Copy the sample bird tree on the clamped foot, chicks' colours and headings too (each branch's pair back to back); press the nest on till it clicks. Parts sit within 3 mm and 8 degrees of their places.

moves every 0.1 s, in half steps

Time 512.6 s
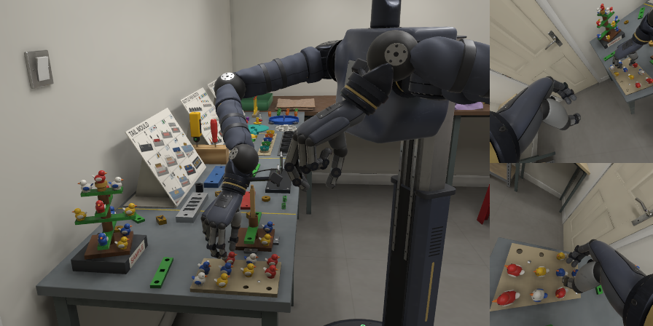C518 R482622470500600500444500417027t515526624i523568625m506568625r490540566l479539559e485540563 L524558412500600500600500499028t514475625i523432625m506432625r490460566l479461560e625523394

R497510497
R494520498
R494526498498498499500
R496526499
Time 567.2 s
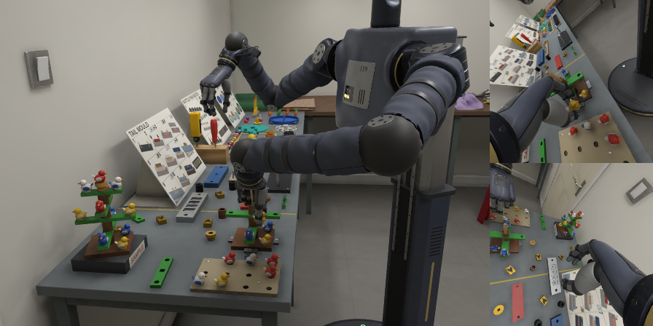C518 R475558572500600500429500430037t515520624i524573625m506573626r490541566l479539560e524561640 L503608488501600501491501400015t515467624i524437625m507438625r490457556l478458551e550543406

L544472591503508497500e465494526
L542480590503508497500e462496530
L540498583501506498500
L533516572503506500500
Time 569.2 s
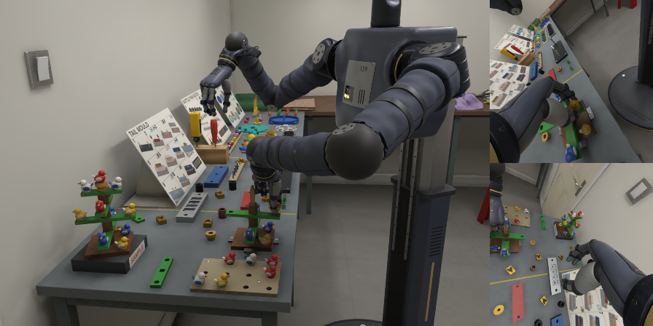C518 R475558572500600500429500430037t515520624i524573625m506573626r490541566l479539560e524561640 L513614510503600503484503401015t516467624i524437625m506439625r490457556l478458550e540548417

L500504500
L500506500t500491498i499504499m500504499
Lt500497500i500501500m500501500
Lt500501500i500499500m500499500
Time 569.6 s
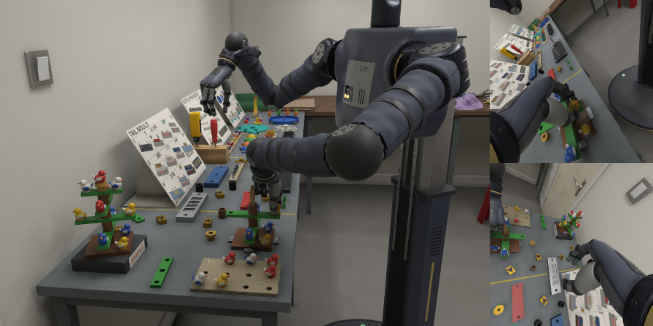C518 R475558572500600500429500430037t515520624i524573625m506573626r490541566l479539560e524561640 L513615510503600503484503401016t516468625i524437625m506438625r490457556l478458550e540548417

Lt500502500i500498500m500498500
Lt500503500i500497500m500497500
Lt500503500i500496500m500496500
Li500498500m500498500
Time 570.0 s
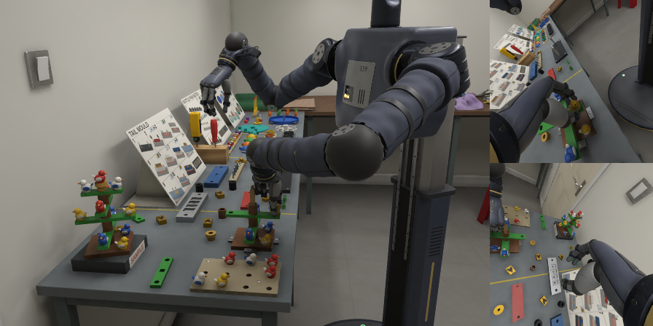C518 R475558572500600500429500430037t515520624i524573625m506573626r490541566l479539560e524561640 L513615510502600503484503401023t516471625i524433625m506434625r490457556l478458550e540548417

Li500501500
hold
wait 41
L500498500
L500484500
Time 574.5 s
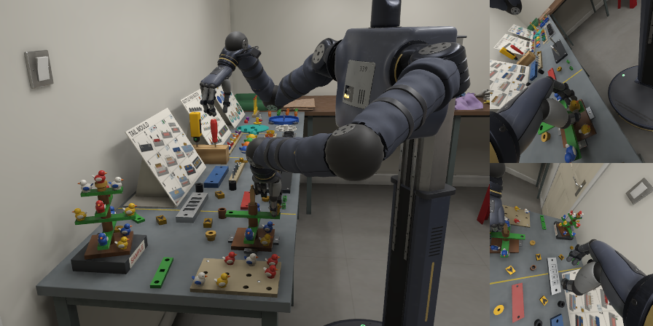C518 R475558572500600500429500430037t515520624i524573625m506573626r490541566l479539560e524561640 L513614510503600503484503401023t516472625i524435625m506434625r490457556l478458550e540548417

L500468500500498500500t500501500i500499500m500499500
L500464497500490500500
L499468494500480500500t500502500r500501502l500501501e506472484
L500470487500470500500t499502499i500499500m500499500r500502506l501502505
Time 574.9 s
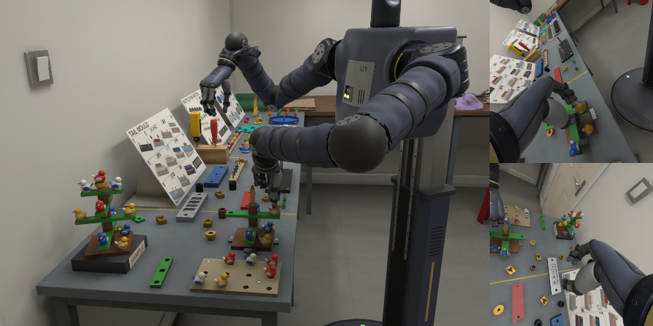C518 R475558572500600500429500430037t515520624i524573625m506573626r490541566l479539560e524561640 L513607510502600503495503400025t516473625i524434625m506433625r490458557l478459551e541544415

L500470479500466500500i500499500m500499500r500502505l500502504
L499478470500464500500r500503504l501501506
L497486466500462500500i500499500r500501505
L498494465500462500500l501500504
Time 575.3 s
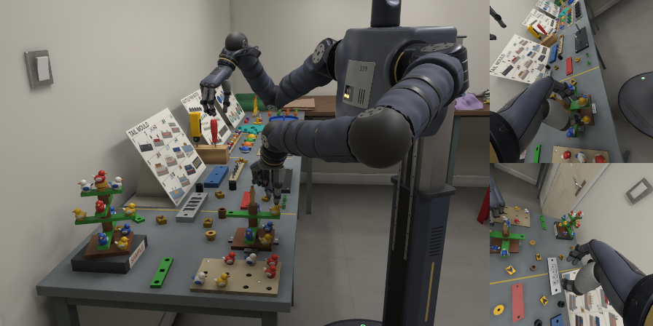C518 R475558572500600500429500430037t515520624i524573625m506573626r490541566l479539560e524561640 L512603503501600504522503403027t515475624i524432625m506432625r490460564l479461558e547540408

L498500465500462500500r500499503l500500502
L500504466500462500500
L498504467497462500500r500500501
L498506467497462500500
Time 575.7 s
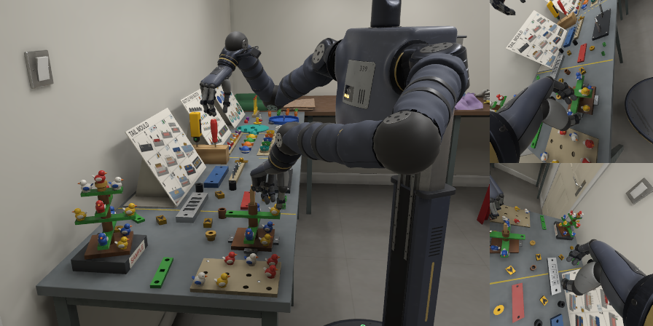C518 R475558572500600500429500430037t515520624i524573625m506573626r490541566l479539560e524561640 L512603496500600503548502413027t515474624i524432625m506432625r490460566l478461559e555541402

L498508467500462500500
L497508469500464500500
L499508470500464500500
L497508469500462500500
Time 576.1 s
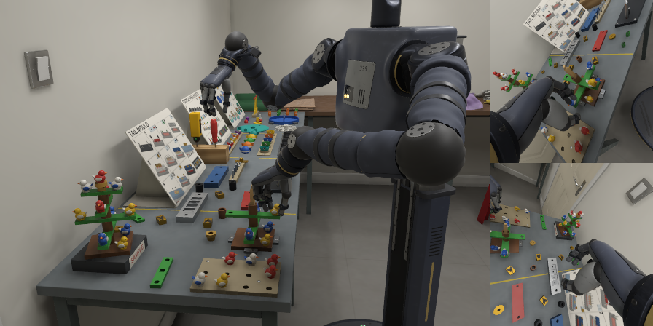C518 R475558572500600500429500430037t515520624i524573625m506573626r490541566l479539560e524561640 L512605489500600503571503429027t515474624i524432625m506432625r490460566l478461559e563544399

L496508471497462500500
L493508471497462500500
L492508472500462500500e515512497
L489506473500462500500
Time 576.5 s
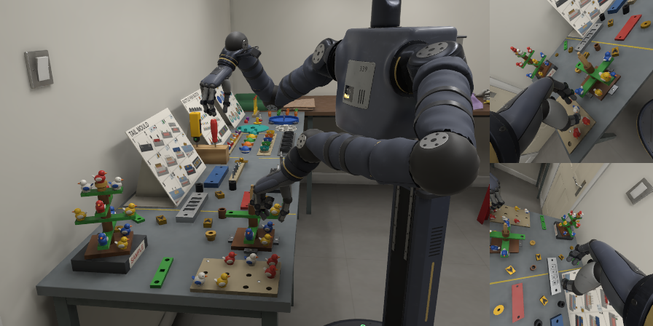C518 R475558572500600500429500430037t515520624i524573625m506573626r490541566l479539560e524561640 L510607483499600502588502452027t515474624i524432625m506432625r490460566l478461559e568548398

L489508473498464499500
L488508474498464499500
L488508474499462502500
L486508476499462502500
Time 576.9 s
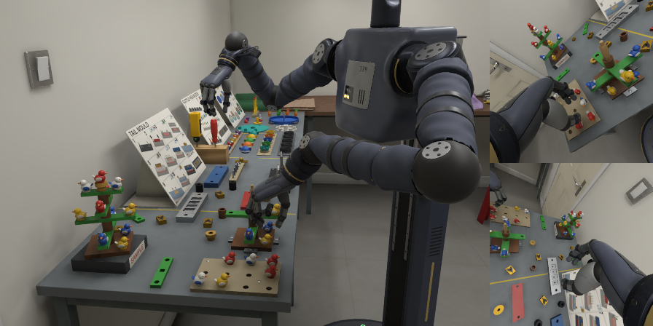C518 R475558572500600500429500430037t515520624i524573625m506573626r490541566l479539560e524561640 L507609477498600502598502478027t515474624i524432625m506432625r490460566l478461559e570552399

L485508477500462500500
L482508477498462499500
L480508478498464499500
L478508479498464499500e483514514
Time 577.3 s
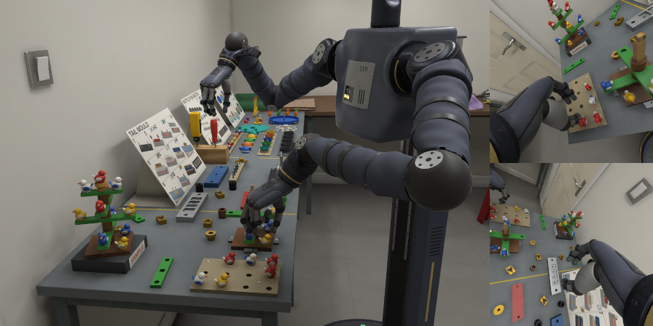C518 R475558572500600500429500430037t515520624i524573625m506573626r490541566l479539560e524561640 L503610472499600501600501506027t515474624i524432625m506432625r490460566l478461559e568556401

L478508479500462500500e480514517
L477506481499462502500e477516518
L477508484497464500500
L474508484498462499500
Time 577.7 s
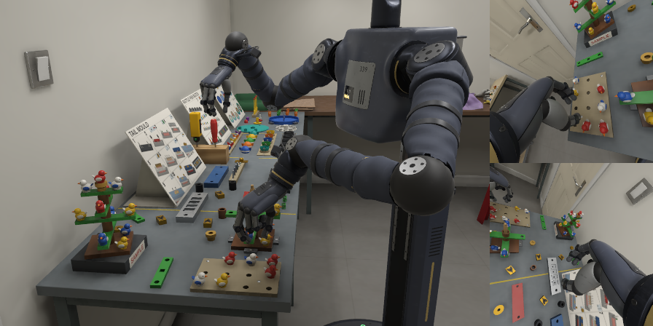C518 R475558572500600500429500430037t515520624i524573625m506573626r490541566l479539560e524561640 L498612468499600500594501533027t515474624i524432625m506432625r490460566l478461559e564559405

L474508484500462500500
L472506484500462500500
L472506484498464499500
L472508484498464499500
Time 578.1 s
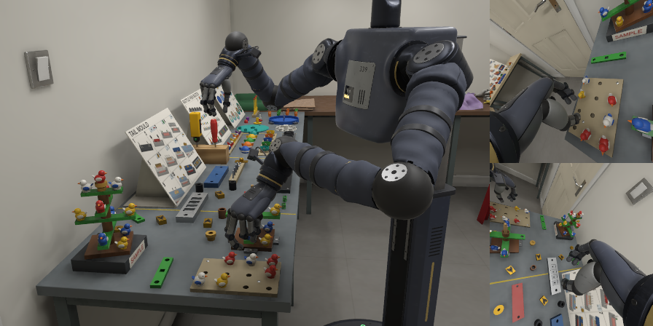C518 R475558572500600500429500430037t515520624i524573625m506573626r490541566l479539560e524561640 L492613464499600500581500558027t515474624i524432625m506432625r490460566l478461559e559563410

L472510484500462500500e473512527
L470510486500462500500e471510528
L469510484500462500500
L469512484500462500500
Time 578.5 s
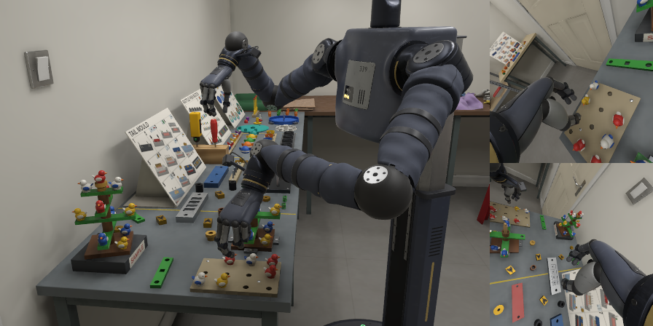C518 R475558572500600500429500430037t515520624i524573625m506573626r490541566l479539560e524561640 L486616461500600501561500579027t515474624i524432625m506432625r490460566l478461559e553566416

L470514483500464500500
L472518484498466499500
L473520485497468500500
L482522490499476502500
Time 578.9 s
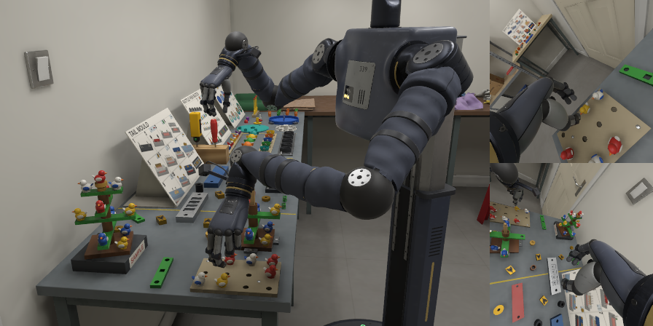C518 R475558572500600500429500430037t515520624i524573625m506573626r490541566l479539560e524561640 L480620458500600500540500592027t515474624i524432625m506432625r490460566l478461559e548569424

L491522495500486500500
L497516497500494500500
hold
hold
hold
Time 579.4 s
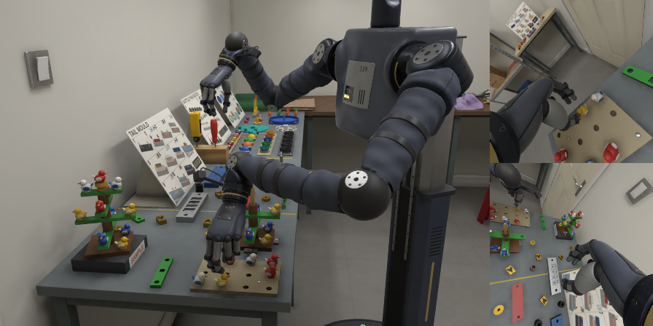C518 R475558572500600500429500430037t515520624i524573625m506573626r490541566l479539560e524561640 L479623457500600500536500593027t515474624i524432625m506432625r490460566l478461559e547571426

L499522502
L497542503500502500500e501508508
L497546503e501508508
L499536502
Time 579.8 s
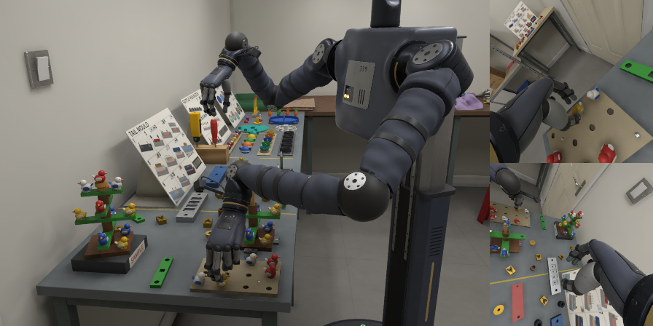C518 R475558572500600500429500430037t515520624i524573625m506573626r490541566l479539560e524561640 L479629458500600500537500593027t515474624i524432625m506432625r490460566l478461559e548572427

L500528500
L500518500
L500508500
hold
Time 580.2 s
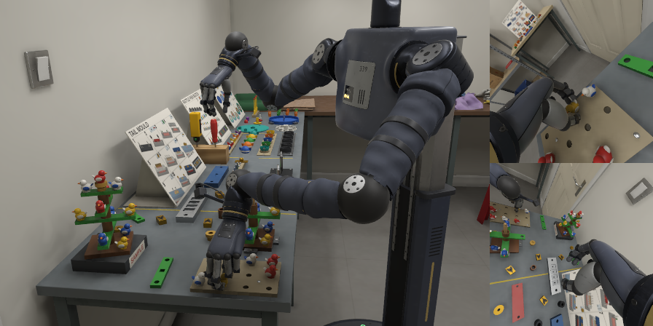C518 R475558572500600500429500430037t515520624i524573625m506573626r490541566l479539560e524561640 L479634458500600500537500593027t515474624i524432625m506432625r490460566l478461559e548574428

hold
Lt500496500i500504500m500505500
hold
L501500498i500504500m500505500
Lt500497500i500504500m500505500
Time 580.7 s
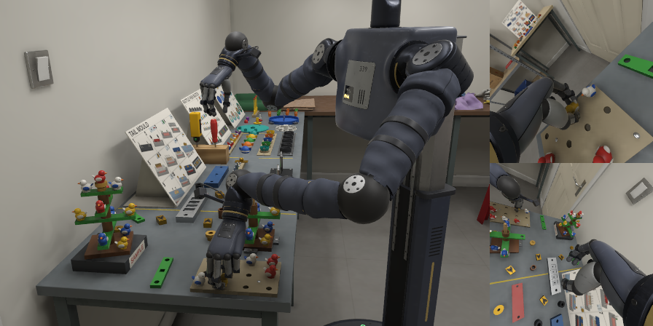C518 R475558572500600500429500430037t515520624i524573625m506573626r490541566l479539560e524561640 L479634458500600500537500593020t515471624i524436625m506437625r490460566l478461559e548574428

Lt500497500i500504500m500505500
Lt500502500i500504500m500501500
Lt500498500i499500500m500501499
Lt500493498i499502499m500503498r500500499l501500499
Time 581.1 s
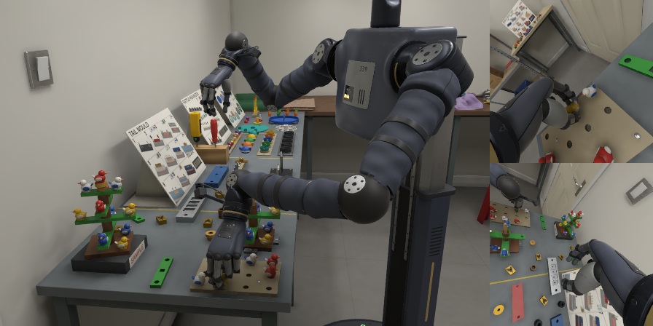C518 R475558572500600500429500430037t515520624i524573625m506573626r490541566l479539560e524561640 L479634458500600500537500593019t515472624i524438626m506439626r490460566l478461559e548574428

Lt501489497i499503499m500505498r500500497l501500497
Lt500492498m500504499
Lr500500497
Li499504499r500500497l500500498
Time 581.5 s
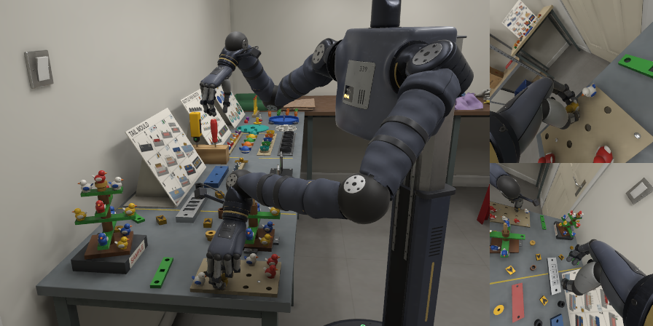C518 R475558572500600500429500430037t515520624i524573625m506573626r490541566l479539560e524561640 L479634458500600500537500593016t515470624i524438625m506439625r490460563l479461556e548574428

Lm500505498l500500498
Lr500500497l500499498
Lt500492498r500500497l500499498
L500494500i500504499l500499498
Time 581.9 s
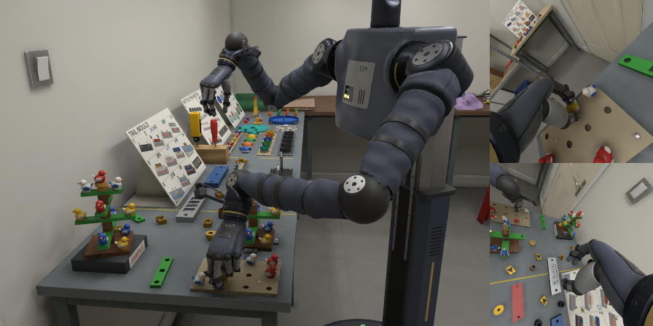C518 R475558572500600500429500430037t515520624i524573625m506573626r490541566l479539560e524561640 L479634458500600500537500593016t515470624i523438625m506439625r490460559l479460553e548574428

L500482500r500499498l500499498
L500474500500508500500t500491498l500499498
L502472501500518500500r500499499
L502474501500526500500r499499499
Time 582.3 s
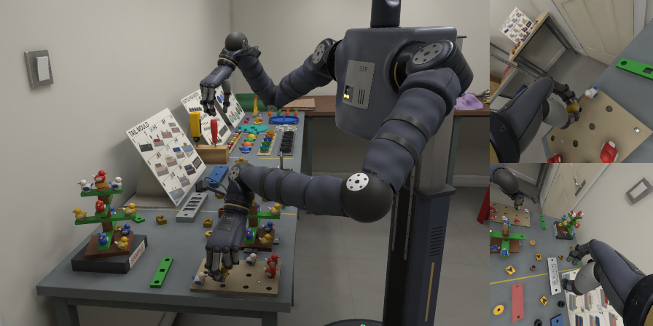C518 R475558572500600500429500430037t515520624i524573625m506573626r490541566l479539560e524561640 L479628458500600500545500589016t515470624i524438625m506439625r490459557l478458551e549572426

L500472503500532500500i499505499
L499470504500538500500t501490498m500505498r499499499
L502470507500540500500t501490497r500499499e511472465
L502472510500538500500r500498499e508472468
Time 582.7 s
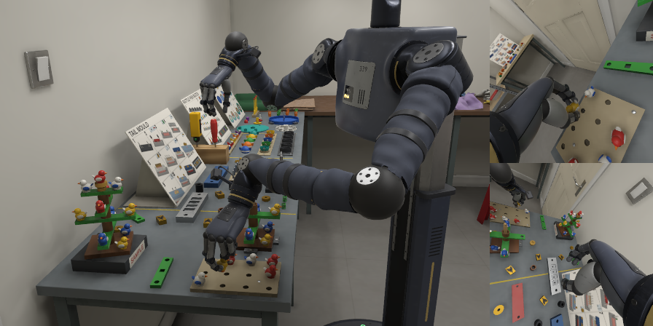C518 R475558572500600500429500430037t515520624i524573625m506573626r490541566l479539560e524561640 L479623459500600499565500576016t515470624i524438626m507439625r490458556l478458551e551567419

L501472514502538501500i499505498m499506498e510474472
L502476517501538498500
L502478517501538498500
L503482518500538500500
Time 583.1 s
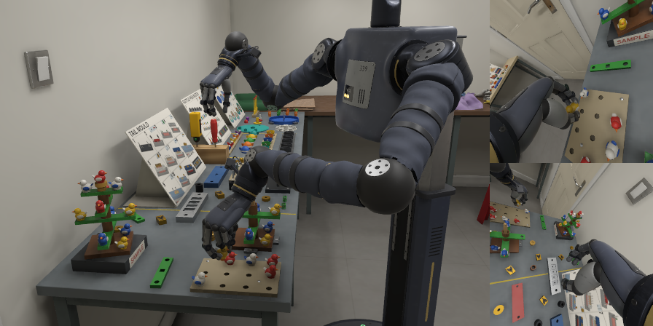C518 R475558572500600500429500430037t515520624i524573625m506573626r490541566l479539560e524561640 L479617463500600500586500552016t515470624i524439625m506440625r490457556l478458551e553563414

L502482520502538501500
L502486523500538500500
L502488523500538500500
L502490523500540500500
